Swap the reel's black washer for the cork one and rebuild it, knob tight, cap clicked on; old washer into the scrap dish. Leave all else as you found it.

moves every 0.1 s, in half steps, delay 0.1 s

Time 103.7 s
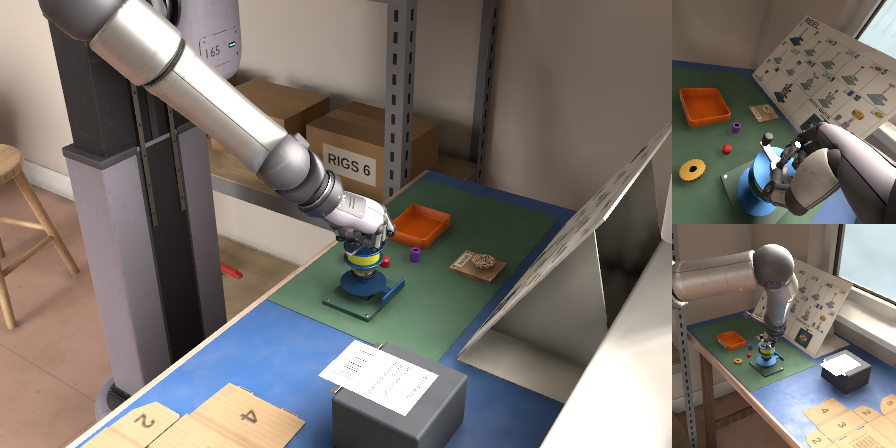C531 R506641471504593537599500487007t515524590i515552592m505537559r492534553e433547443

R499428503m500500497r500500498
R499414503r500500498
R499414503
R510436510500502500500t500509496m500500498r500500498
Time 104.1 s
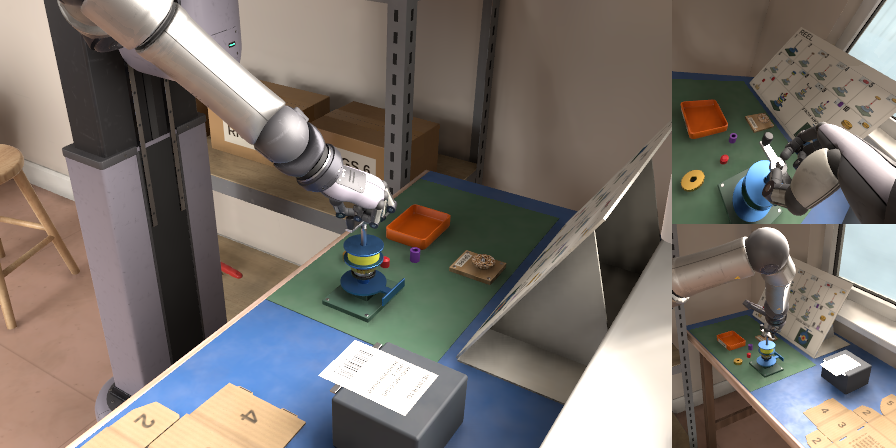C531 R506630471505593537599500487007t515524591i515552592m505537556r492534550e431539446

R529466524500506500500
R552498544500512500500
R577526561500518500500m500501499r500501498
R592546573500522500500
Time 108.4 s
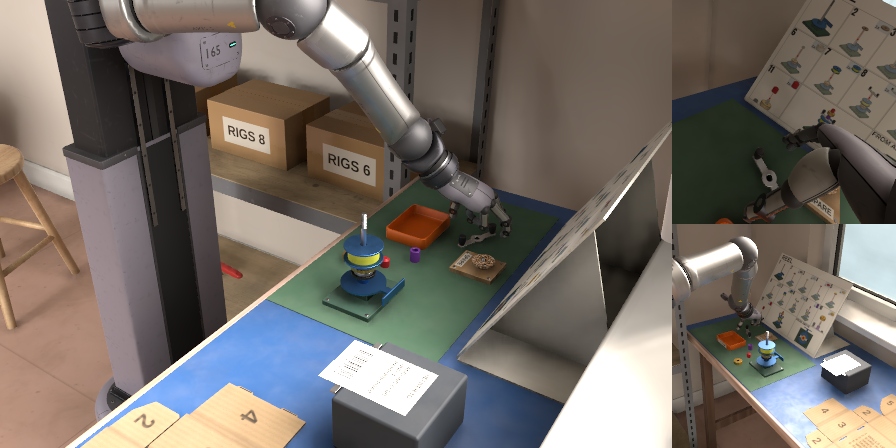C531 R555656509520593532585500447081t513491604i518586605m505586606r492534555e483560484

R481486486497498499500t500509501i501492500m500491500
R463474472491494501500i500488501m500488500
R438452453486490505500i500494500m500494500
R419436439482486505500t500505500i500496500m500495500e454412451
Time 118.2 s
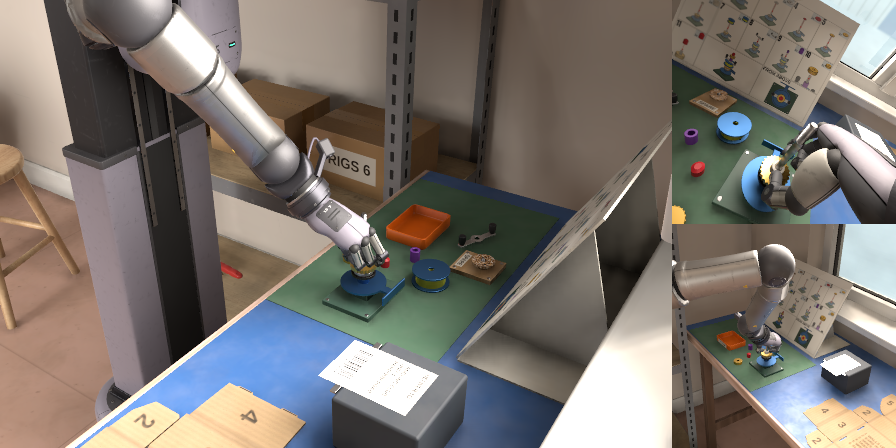C531 R506650471526593527572500431012t514522590i514557591m505537562r491534555e443551445

hold
Ri500495500
Rt500497500i500495500
Ri500499500
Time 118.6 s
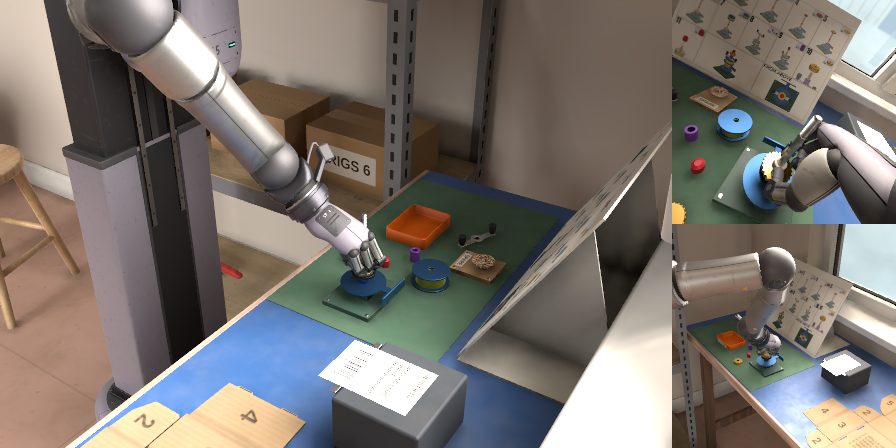C531 R506651471526593527572500431006t514526591i515552592m505537562r491534555e443552445

Rt500501499i500499499
Rt501504498i501497497m500500497r500500498
Rt501506498i501495497
Rr500500497
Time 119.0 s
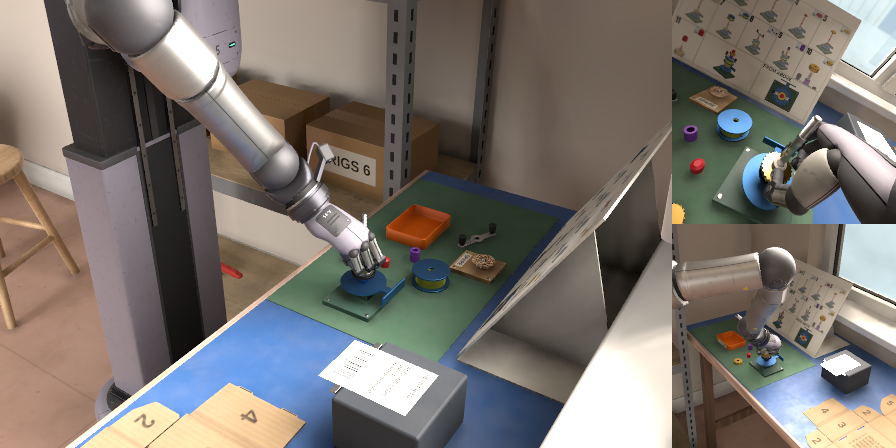C531 R506651471526593527572500431006t514525590i515551591m505537562r491534555e443552445

R501496502t501505498i501494498m500500497
R501484502r500500498
R501468502t500505498m500500497r500500498
R499442503t500506498m500500497r500500498
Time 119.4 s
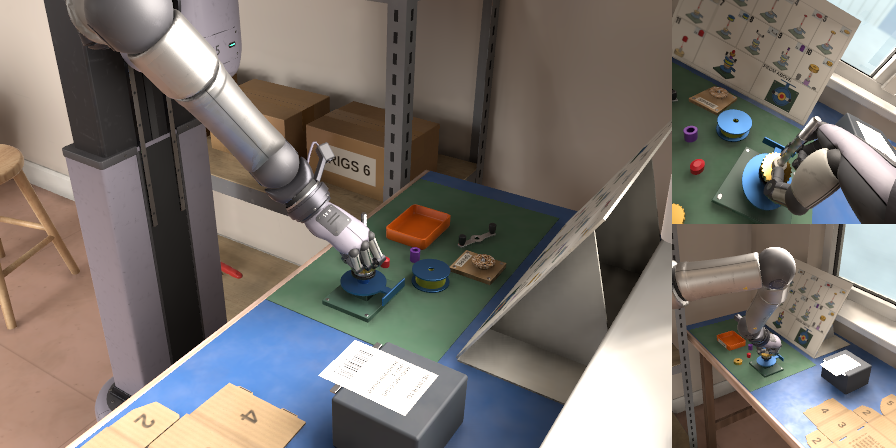C531 R506650471526593527572500431004t515526590i515550591m505537558r491534552e443551445

R501420504r500500498
R501404504
R499398503t501506498i501494497m500500498r500501498
R496402498i501495498r500501498
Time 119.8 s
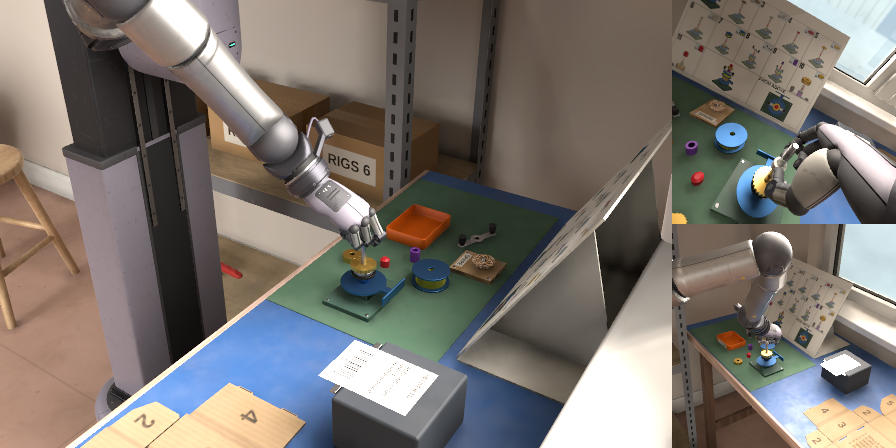C531 R506639471526593527572500431004t514526590i515550591m505537555r491534550e440541447

R490416490t501504499m500501498
R480456475t501502499i501497499m500501500r500501499
R469500458i500497499m500500501r500501500
R461546444m500500502r500500501
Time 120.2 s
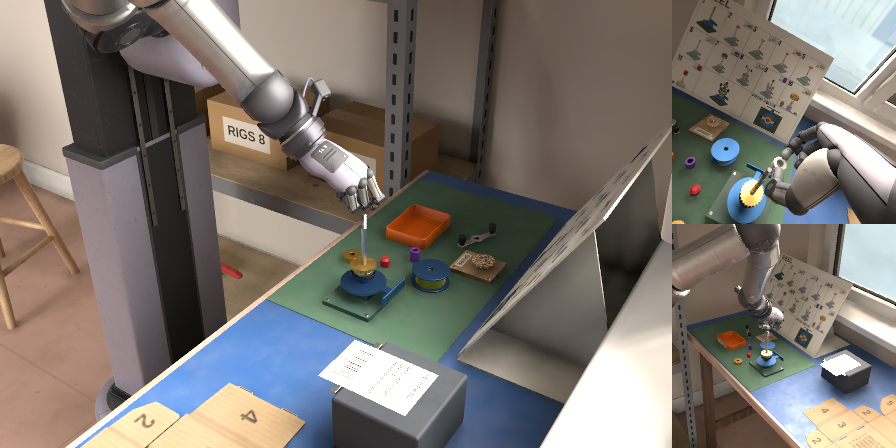C531 R505625469526593527572500431005t514526590i516550592m505537553r491535548e433529452

R458578436
R456602436e452602445
R456612440
R459618444
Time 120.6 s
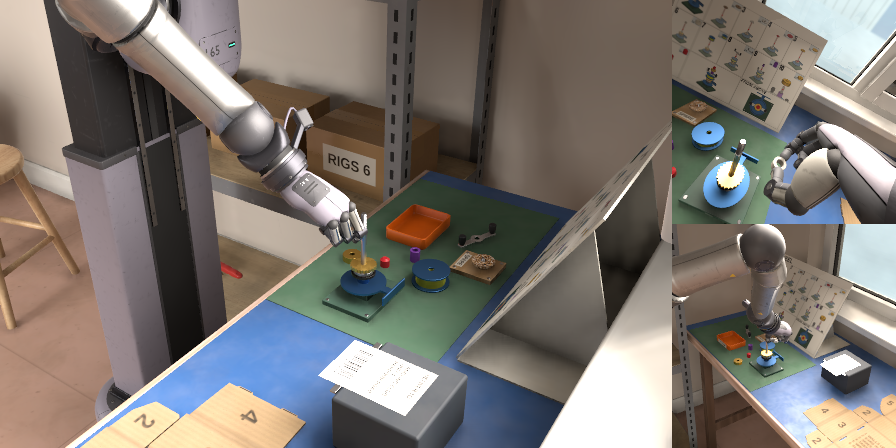C531 R499635459526593527572500431005t515526590i515550592m505537555r491535549e425538445

R462618449
R466612455
R473598465
R484576480
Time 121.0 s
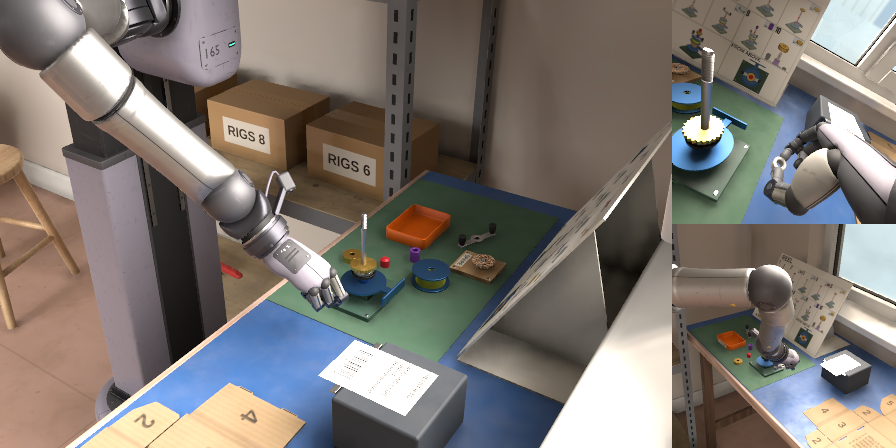C531 R493655451526593527572500431005t515526590i515550592m505537555r491535549e420556439

R492554491t500502500i500498499m500500501r500500501
R496530498t500501500i500499500m500500501r500500501
R500514500t500499500i500501500m500500499r500500499
Rt500498500i500502500m500500499r500500499
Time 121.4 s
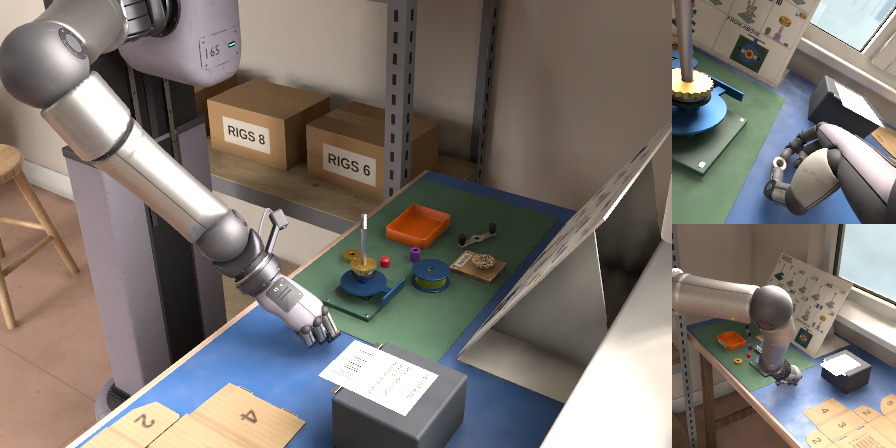C531 R490665448526593527572500431005t515525590i515550592m505537556r491535550e420565438

Rt500496500i500504500
hold
Rt500499500i499503500m500500502r500500502
Rt500501500m500499504r500499504
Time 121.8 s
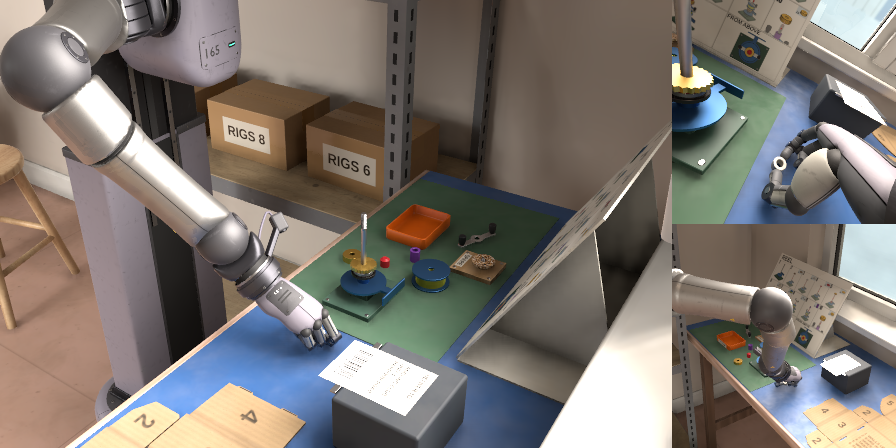C531 R490666448526593527572500431011t515522590i515553592m505537555r491535549e420565438

Rm500500505r500499505
R501486504m500500505r500499504
R504468509m500500504r500500503
R512452521
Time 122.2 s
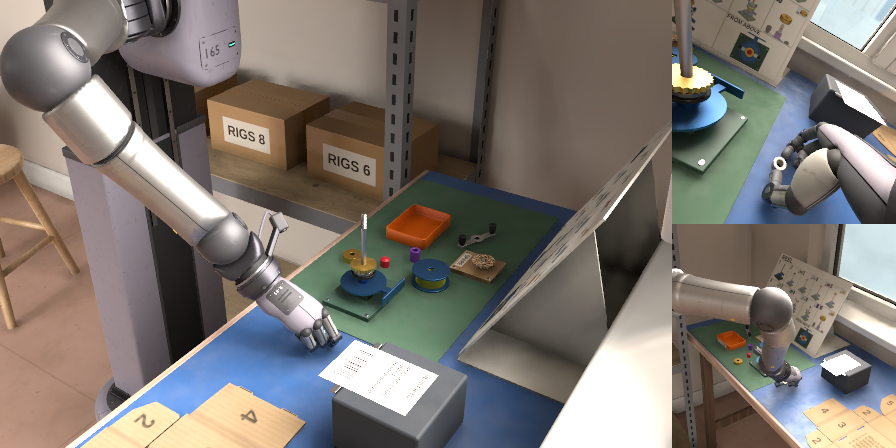C531 R490666448526593527572500431010t515523590i514555592m505537560r491534553e420565438

R526442538i500501499
R538444554t499492500i499509499r500500501
R544448564t498487501i498513500
R547454572
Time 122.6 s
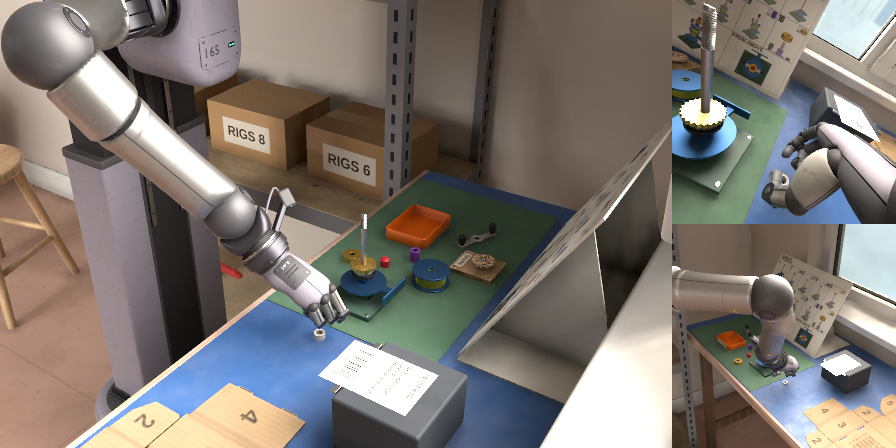C531 R494657453526593527572500431012t514522591i514557591m505537562r491534555e423558439

R550460575t499494500i499506500e562474516
R550470575t499498499
R547480572t500500499
R537496557
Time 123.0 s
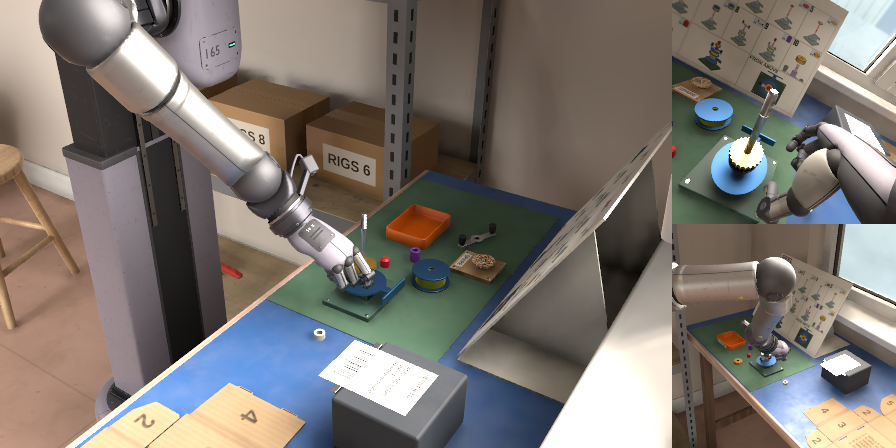C531 R502651464526593527572500431029t513511591i513568592m505537562r491534556e433553442

R523516537
R510522518
R503516508i500499500
Rt501505500i501495500
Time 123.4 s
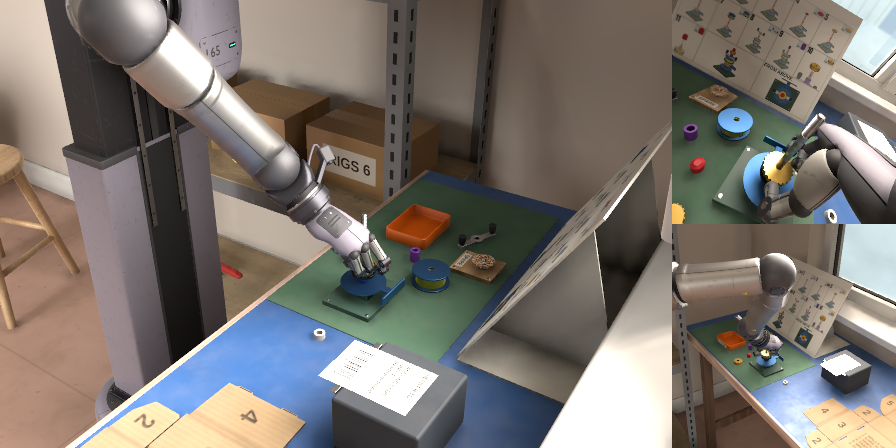C531 R507652471526593527572500431029t513511590i513568592m505537562r491534556e441555444

hold
R501500502i501495500
Rt500503500i500495500
Rt500498500i500497500
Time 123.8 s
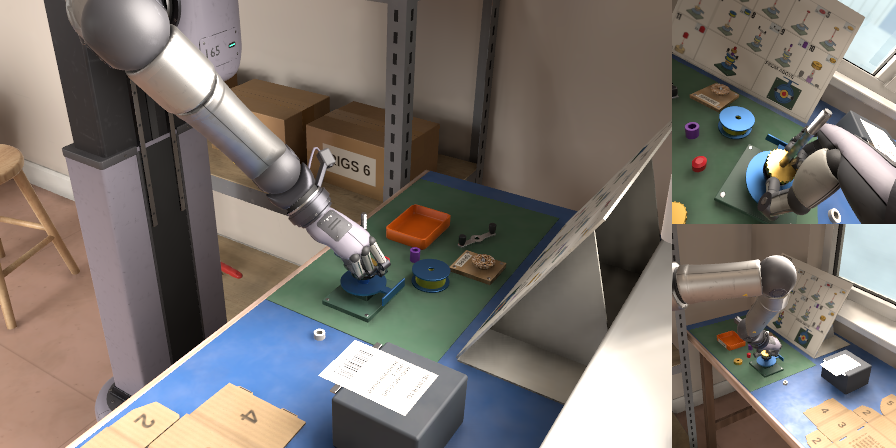C531 R507653471526593527572500431023t514515591i514564592m505537562r491534556e442556444

Rt499501500i500497499r500500499
Rt500505499i501494498m500500497r500500497
Rt500510498i501492497
R501496502t501509498
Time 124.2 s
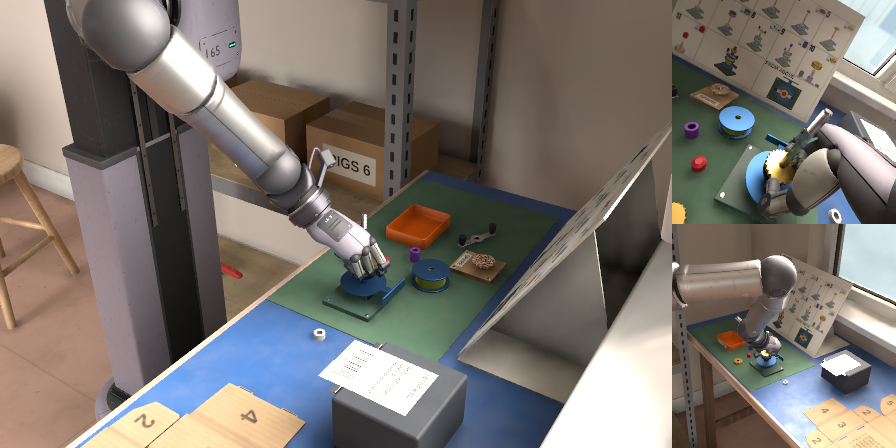C531 R507653471526593527572500431022t513515591i514561591m505537562r491534555e442556444

R501484502t501511498i501490497m500500497r500500498
R499466503i502490497r500500498
R499440503m500500497r500500498
R499418503m500500497r500500498
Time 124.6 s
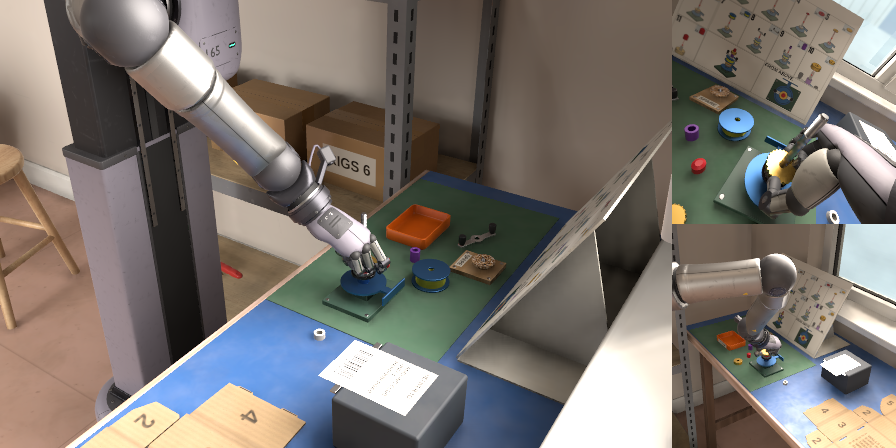C531 R507651471526593527572500431020t513516591i514560591m505537558r492534552e441554444

R499402503
R499396503t502510497m500500498r500501498
R499396503e462414526
R497406502m500501498r500501498
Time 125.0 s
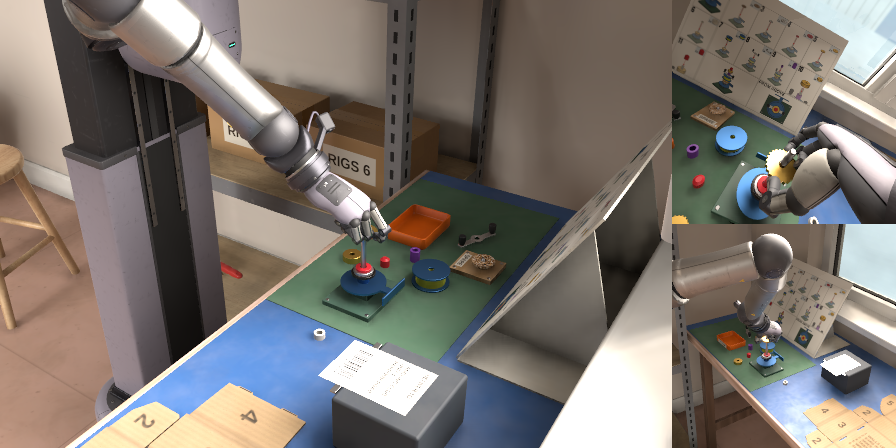C531 R507637471526593527572500431020t513516591i515561591m506537555r492534550e437541446

R488434496
R472468488
R449506475
R428538462r500501499
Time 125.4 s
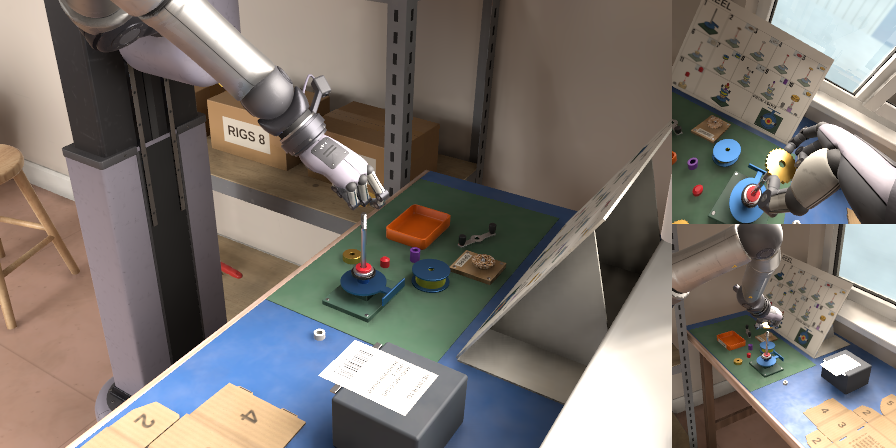C531 R505625471526593527572500431020t514517591i514561591m506538553r491535548e430531449

R413562455
R408580454
R409590456
R413598458
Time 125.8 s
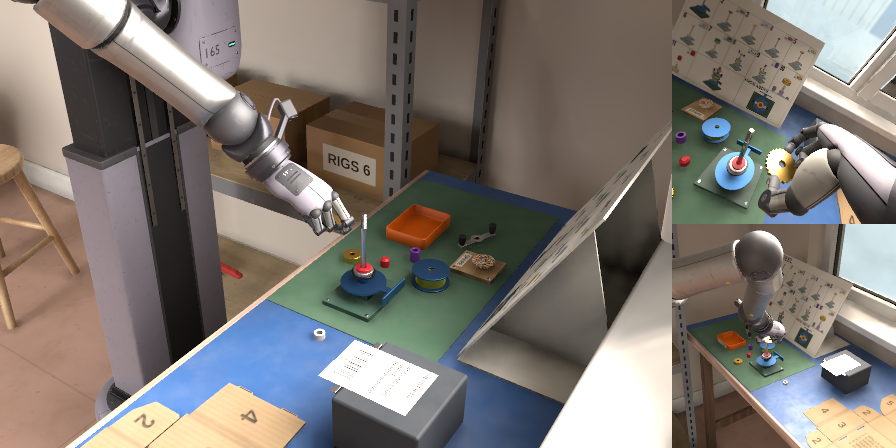C531 R492633463526593527572500431020t514517591i514561591m506538553r491536547e417540444

R421606463
R431610467
R447610476
R463600482
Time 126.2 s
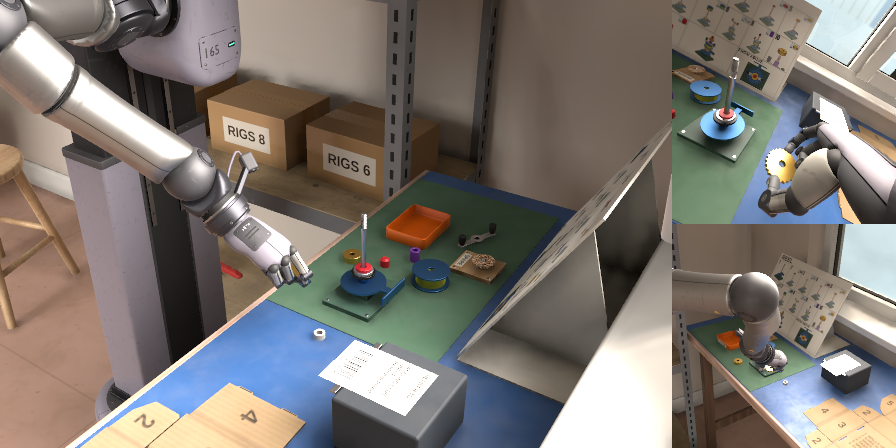C531 R479650457526593527572500431020t514517591i514561591m506538553r491536547e404555441

R479580490
R491556497t501507498i501493498
R497532499t500502500i500498500
Rt500499500i500501500
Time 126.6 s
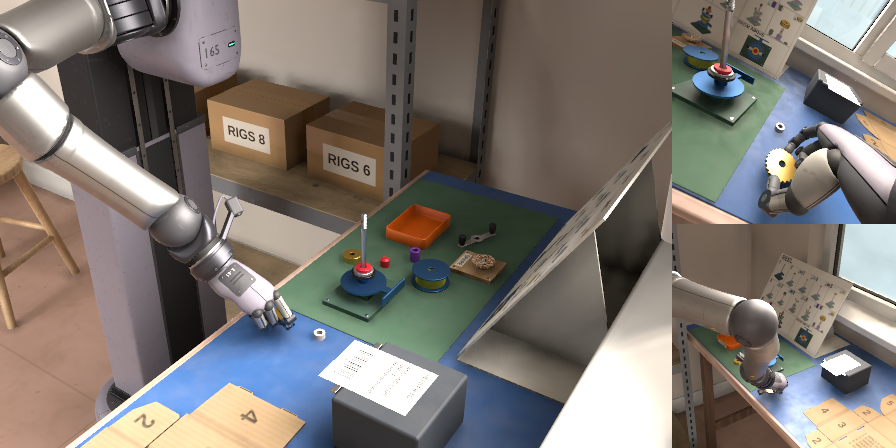C531 R474664454526593527572500431020t514517591i514561592m506538553r491536547e403566440

Rt500497500i500502500
Rt499496499i500503499
R501498502t499496500i500503500
Rt499498500i499503500m500499502r500499502
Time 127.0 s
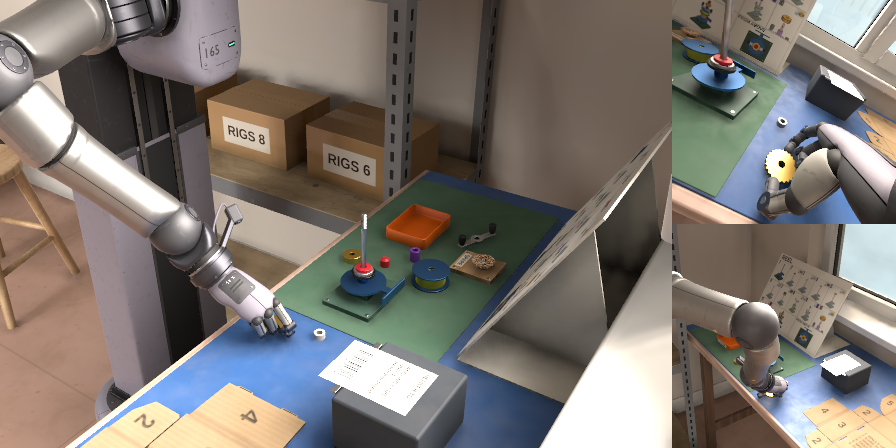C531 R474666454526593527572500431024t514514591i514564592m506538553r491536547e404567440

Ri499502500m500499505r500499504
Rr500499504
R502488503m500500504r500499503
R506472505r500499502e486486505
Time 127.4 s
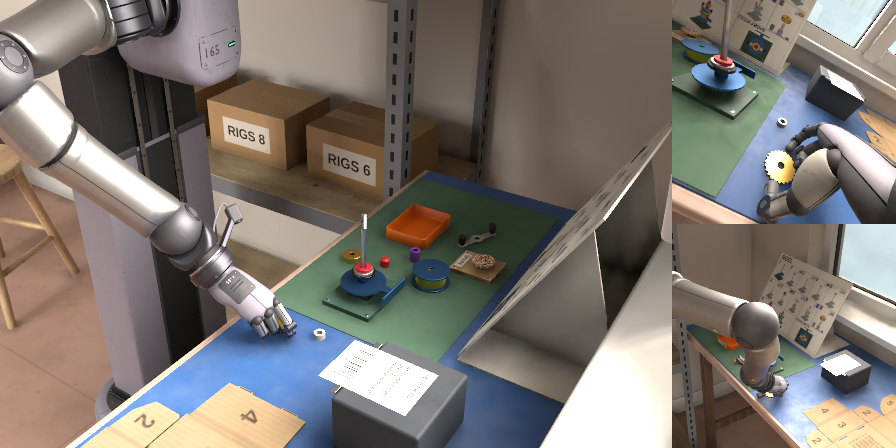C531 R474666454526593527572500431027t513512591i513566592m506537557r492535550e404567440

R526454516m500500503r500499503e503476501
R552442530i500499500m500500504r500499504
R580438542t500505500i500495500
R597442552r500500502
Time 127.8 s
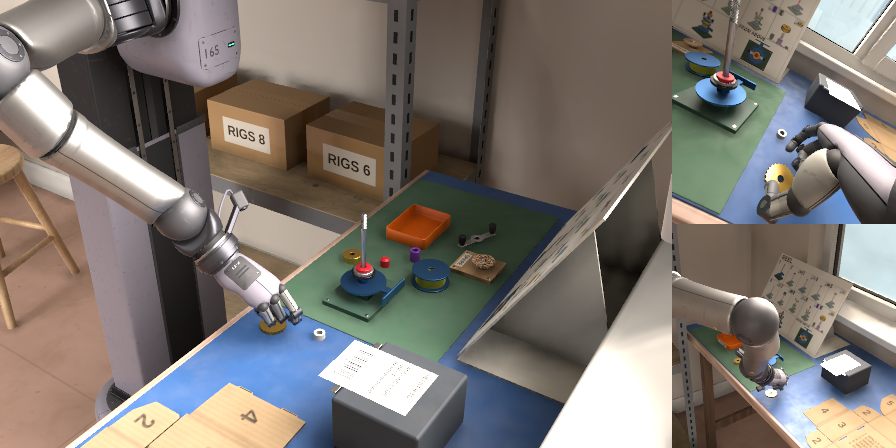C531 R478660456526593527572500431027t513512591i513567592m506537560r492534554e405564440

R608450557t501505500i501495500
R611458562i501496500
R604470559
R589482551t500498500i500499500
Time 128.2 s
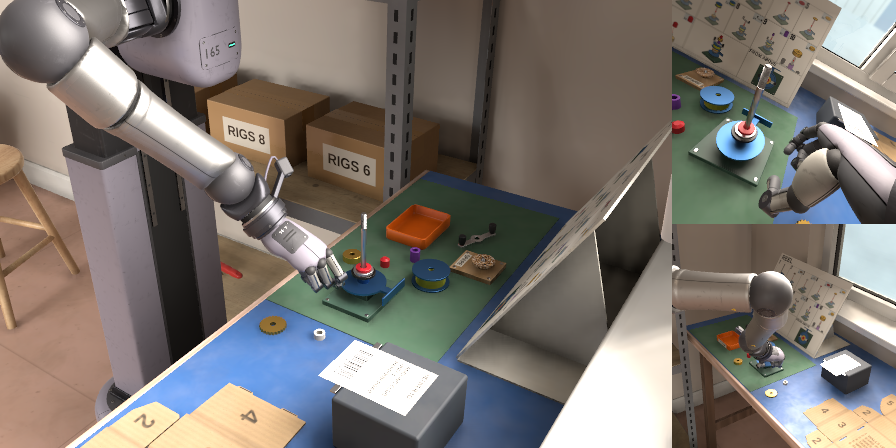C531 R494652464526593527572500431019t514517591i514561592m505537562r492534555e424557439

R564500536t499499499i500497499r500500499
R535518522t500502500i499500500r500501500
R515522511t500502499i500498499r500500499
R505516504499500498500t501504499i501496499m500500498r500500499
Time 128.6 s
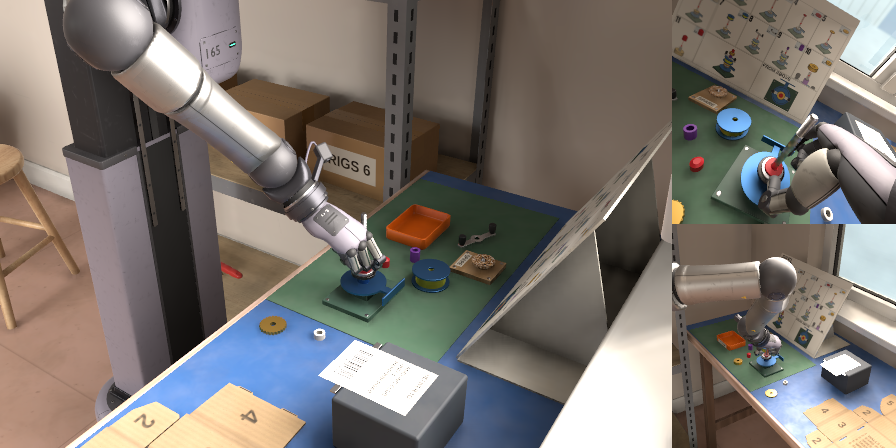C531 R506651471526593527572500431018t513517590i514558591m505537562r492534555e438556442

Rt501504500i501495500m499500500r500500501
Rm500500501r500500501
Rt500503501i500496501m500500501
Rt500503500i500496500
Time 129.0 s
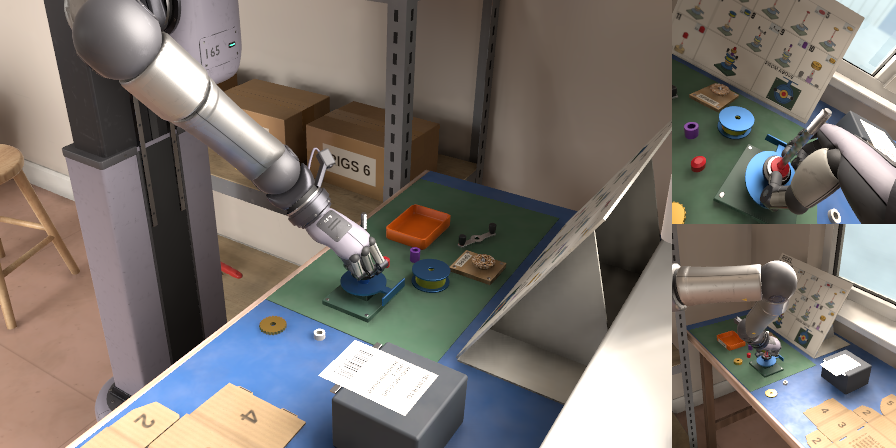C531 R507653471526593527572499431012t514521590i515554591m505537562r492534555e440558442

Rt500503500i500495500
Rt500500499i500498499
Rt500503498i501496498m500500499r500500498
Rt500506497i501494496m500500497
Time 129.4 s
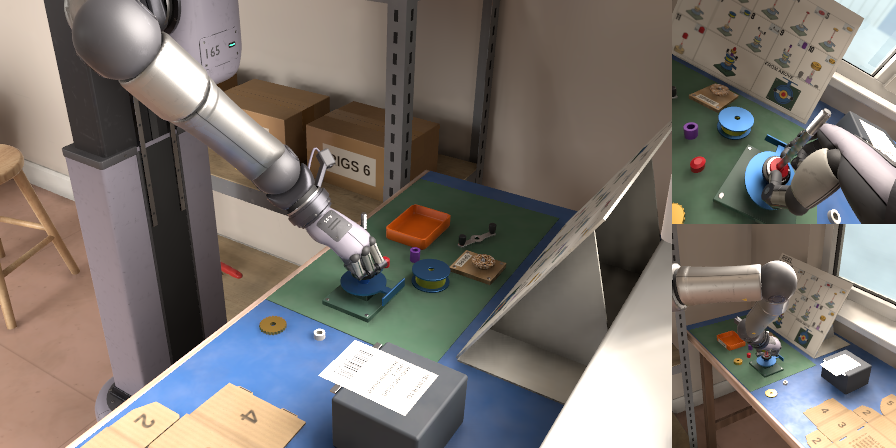C531 R507653471526593527572499431010t514522591i515553592m505537562r492534556e439558442

Rr500500497
Rm500500497
R499490503m500500497r500500498
R499476503r500500498e490486500
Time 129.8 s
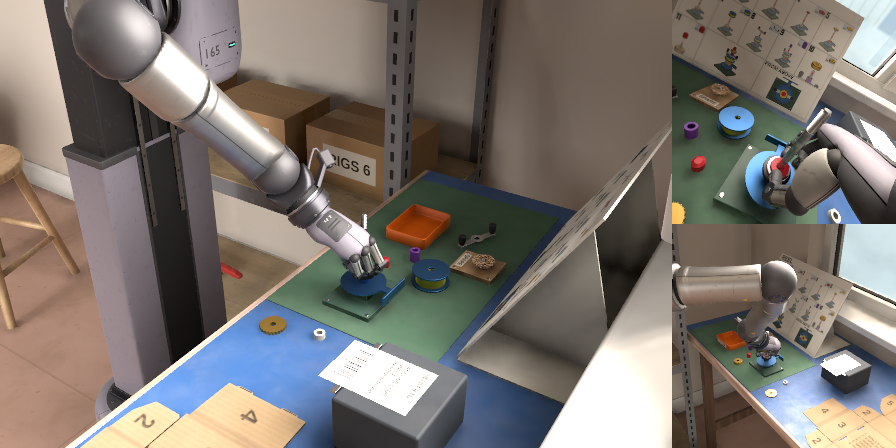C531 R507653471526593527572499431009t515523591i515553592m505537559r492534553e439558442

R499452503m500500497r500500498e484466501
R499428503e476444504
R499408503m500500498r500500498e470426509
R499398503m500500498r500501498e467416516
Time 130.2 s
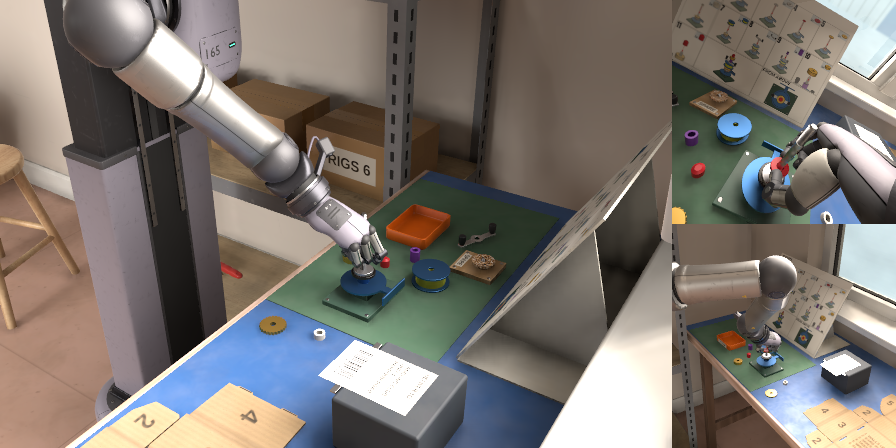C531 R507647471526593527572499431009t515523591i515553592m505537556r492534551e437553443

R499396503e463414521
R499400503e464416525
R497420495m500501498r500501498e464434522
R493450483e465458512
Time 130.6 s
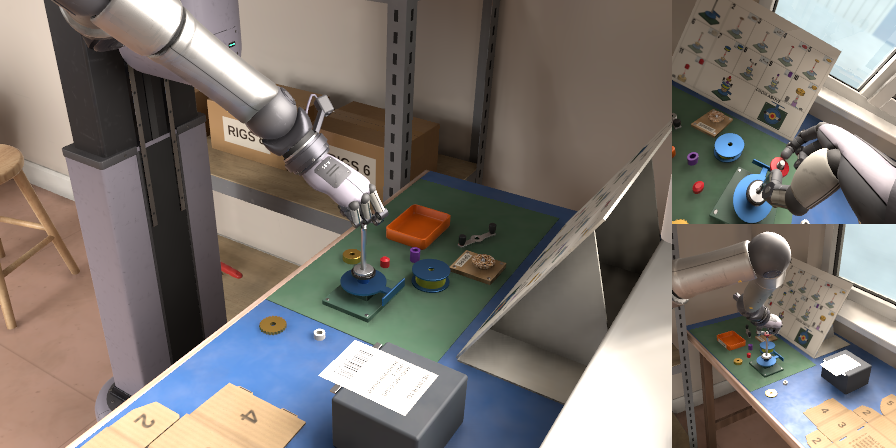C531 R507630471527593527572499431009t515523591i515553592m505537554r492535549e431540445

R483488458e457492498
R474524431e450520484
R466552412e446544474
R461570401e446560472
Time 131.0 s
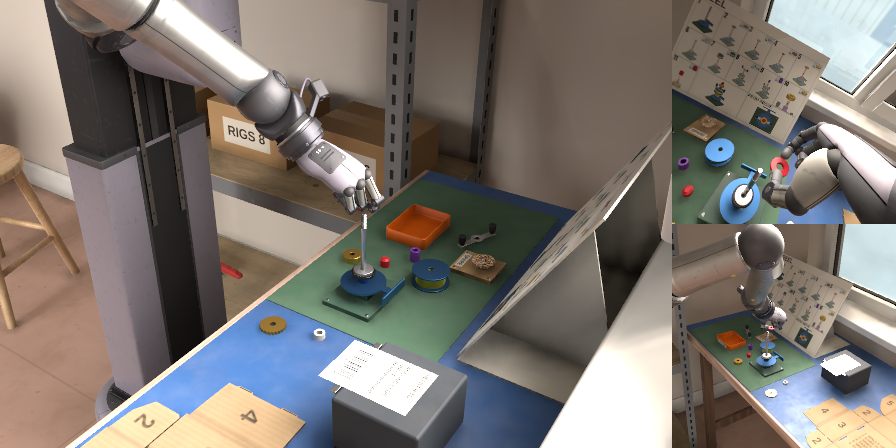C531 R504626466526593527572499431010t515523591i515553592m505538552r492536547e425536446

R459584402e452568473
R461592405e459578475
R464600413e462586477
R466606419
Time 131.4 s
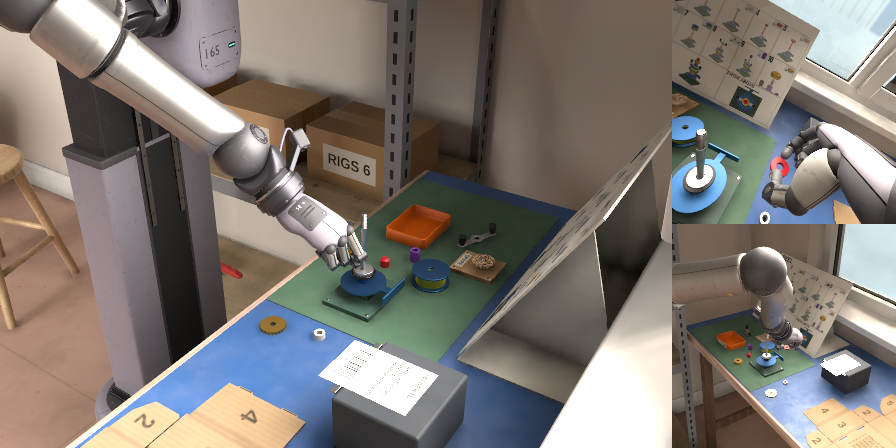C531 R498638449527592527572499431010t515523591i515553592m505538552r492536547e417547441

R472608434
R479606452
R485590471
R491568484r500501500
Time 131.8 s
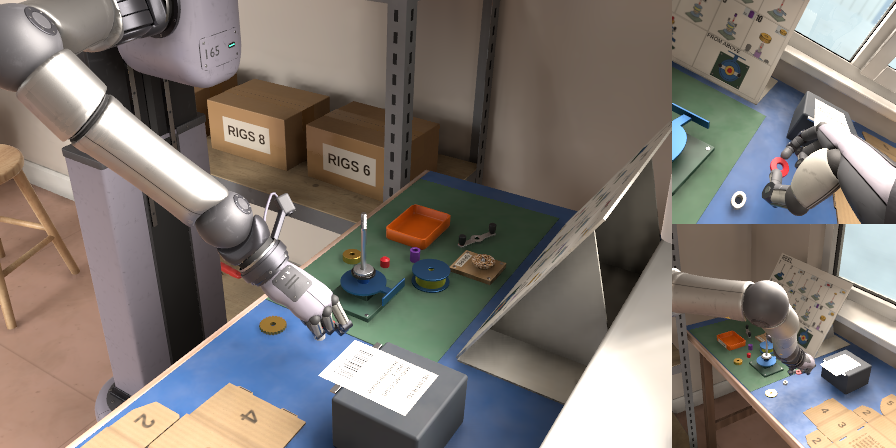C531 R494656438526593527572500431010t515523591i515553592m505538552r492536547e414561439

R497544495t500502499i501497499
Rt500499500i500501500r500499500
Rt500498500i500502500r500499500
Rt499497500i499503500
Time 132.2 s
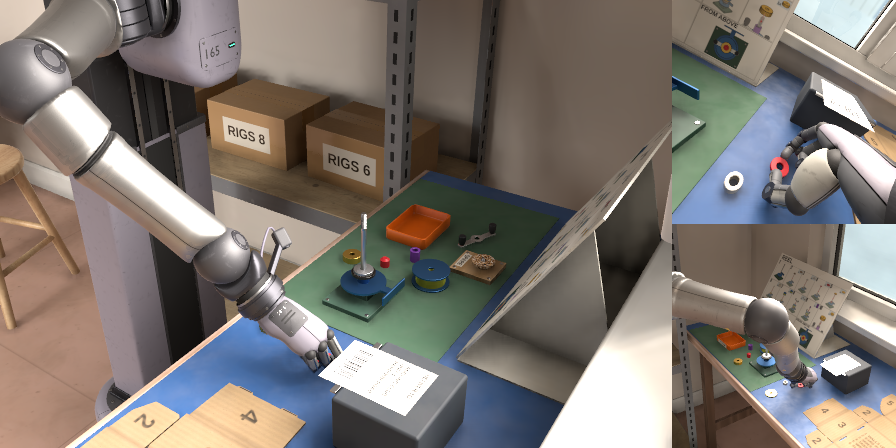C531 R492665436526593527572500431010t515523591i515554592m505538552r492536547e414569438

Ri499504500m500499503r500499502
Rt500499500m500499506r500499504
Rm500499507r500499504
Rm500499506r500499505
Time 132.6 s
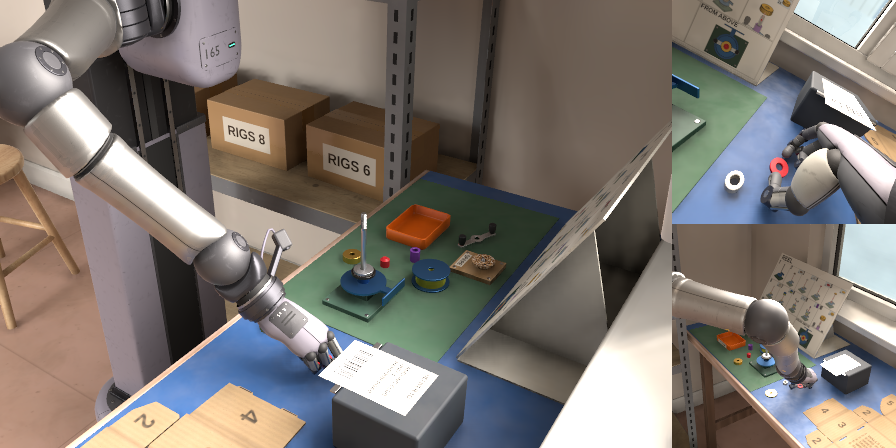C531 R492666436526593527572499431014t514520591i514557592m505537555r492535549e414570438

R499494503m500500504r500500505
R502480506m500500503r500500504
R505462518
R517448546
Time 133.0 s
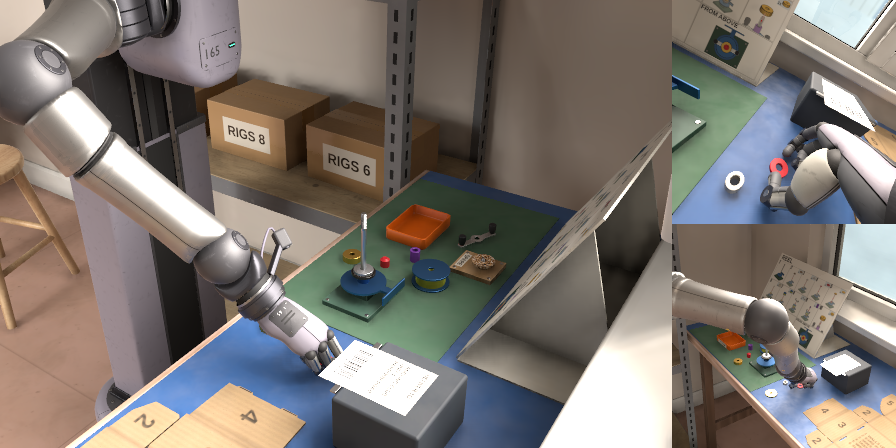C531 R492665436526593527572499431014t514520591i514558592m505536561r492534554e414569438

R530442574t499496500i499504500
R539444599
R544452613e553466502
R546460619e568480507
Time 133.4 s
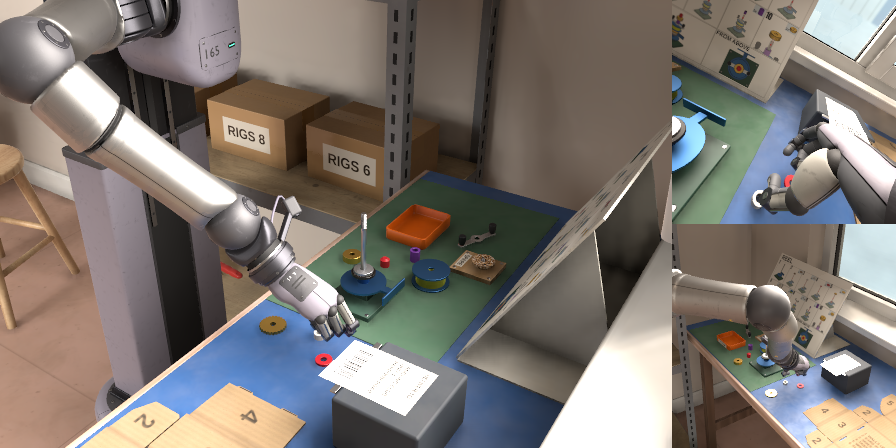C531 R497656446527593527572499431018t514518591i514561592m505536562r492534555e418562439

R546468619e571488507
R541480608501500502500e573498510
R533494589
R520512557
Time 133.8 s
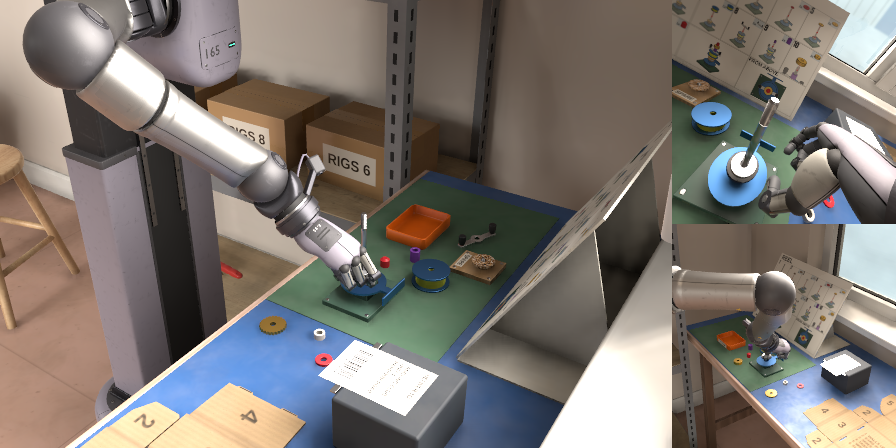C531 R504651464526593527572499431020t513516591i514562592m505536562r492534555e429559440

R511522529
R505520511500498500500
Rt501505500i501494500
hold
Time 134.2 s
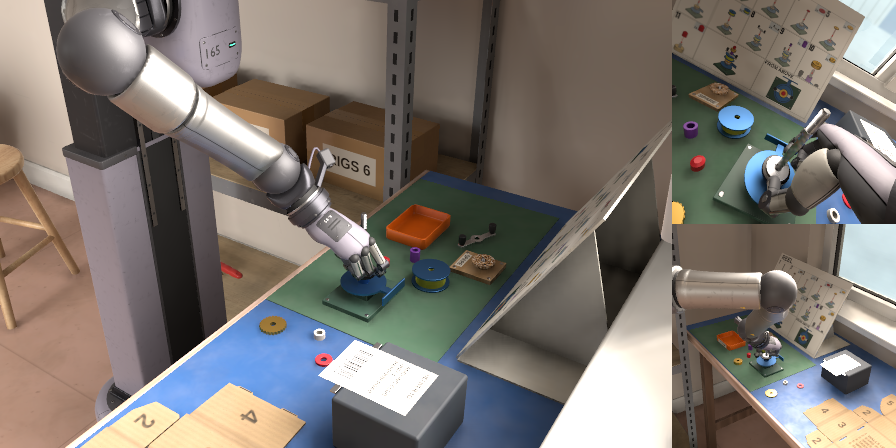C531 R506653471526593527572500431020t513516591i514562592m505536562r492534555e435562441

hold
Rt500503500i500494500
Rt499497500i500498500
Rt500501499i501496498
